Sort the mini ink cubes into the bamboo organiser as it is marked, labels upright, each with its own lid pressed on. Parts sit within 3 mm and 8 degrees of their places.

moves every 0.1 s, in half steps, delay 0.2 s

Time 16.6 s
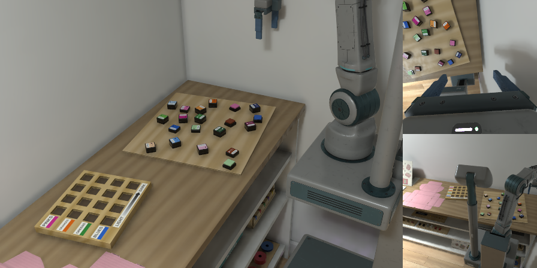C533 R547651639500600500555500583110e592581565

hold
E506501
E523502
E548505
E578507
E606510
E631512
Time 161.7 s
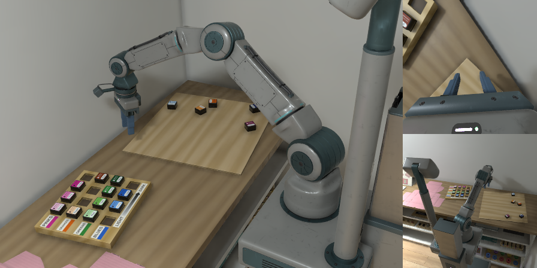C533 R427705577493600497457500590046e505617541

R557500611499534503500
R557502611499534503500
R555502611499534503500
R555504611500534504500
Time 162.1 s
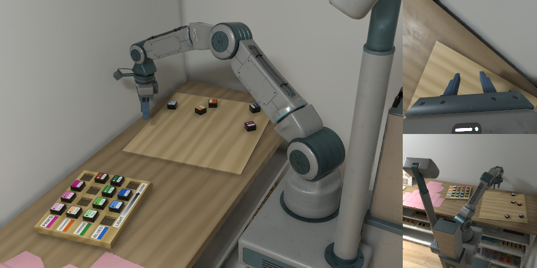C533 R438705600490600498480500598046e510621549

R555512611502536504500
R556522609502534504500
R550528600501532502500
R542528582501526502500
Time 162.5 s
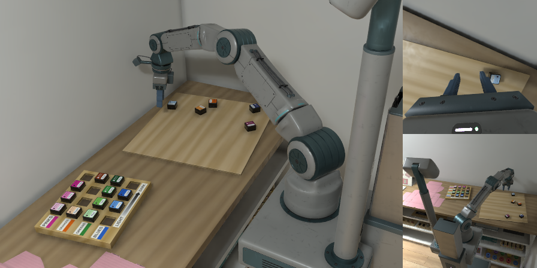C533 R449707623488599500505500600046e514629558

R529524557501518502500
R515516530
R505508511
hold
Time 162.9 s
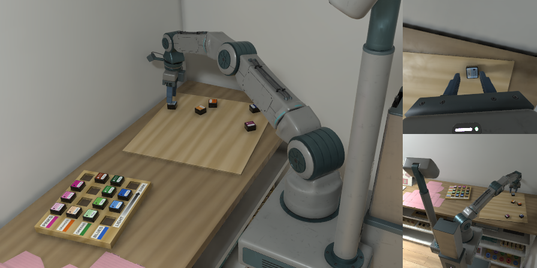C533 R457711637487599502521500598046e516641565

R500500500
R500500500
R500500500500502500500
hold
hold
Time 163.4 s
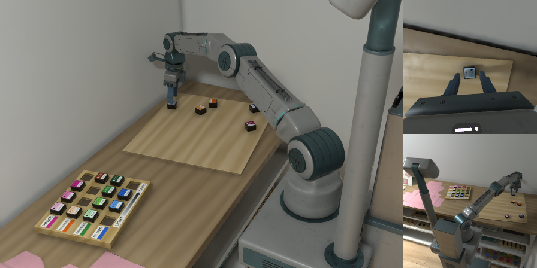C533 R457713639487599503522500598046e516643566

hold
R498510501
R496518502
R496524502
R498522501
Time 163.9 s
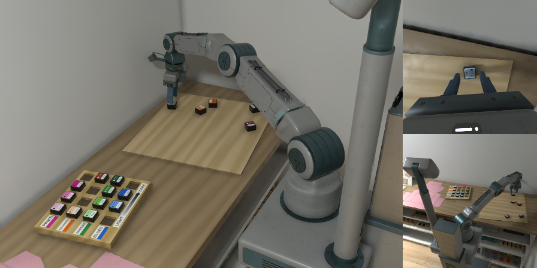C533 R457713639487599503522500597046e516643566

R499518498
R500512500
R500506500
hold
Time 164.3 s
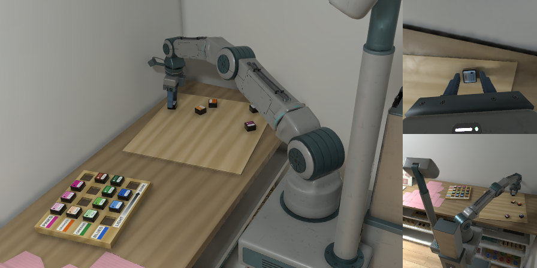C533 R457718639487599503522500597046e515645567

hold
R500498500500502500474
hold
hold
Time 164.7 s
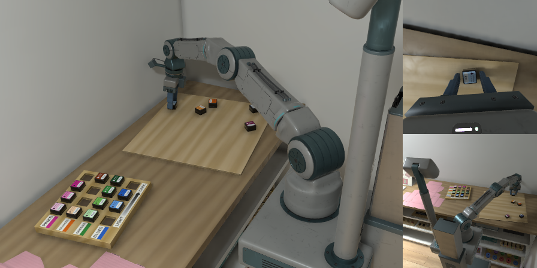C533 R457719639487599503522500597046e515645567

hold
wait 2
R500488500
R500472500
R499458498
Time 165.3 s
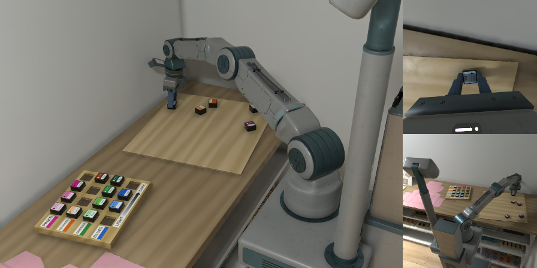C533 R457718639487599503523500597032e515645567

R499452494500498500500
R495454478500494500500
R490460456500488500500
R483472425500480500500
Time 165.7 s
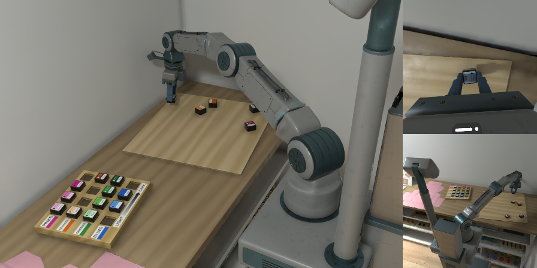C533 R457710638487599503522500597032e515642566

R478486398500472500500
R475496382500470500500e518418455
R474500379500468500500
R474500379499468498500
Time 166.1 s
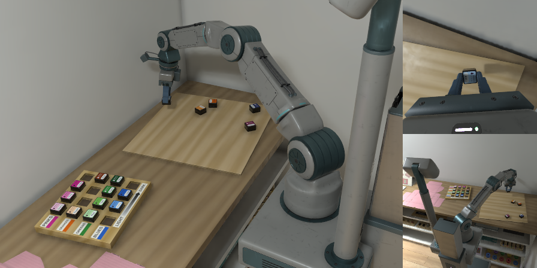C533 R453705625486599502510500600032e518627559

R474498379497468499500
R473500377498468501500
R474500379500468500500
R474500379500468500500
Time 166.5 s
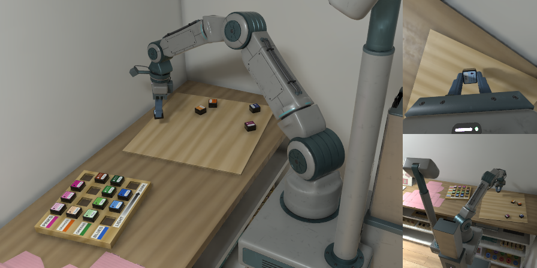C533 R447705596486599498484500599032e520614549

R473500377499468498500
R475500378497468499500
R474498379498468501500
R474500379500468500500
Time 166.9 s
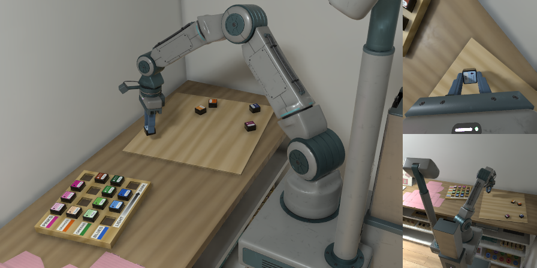C533 R443705574487599496464500593032e519606540

R474500379500468500500
R474500379500468500500
R474500379500468500500
R474500379500468500500
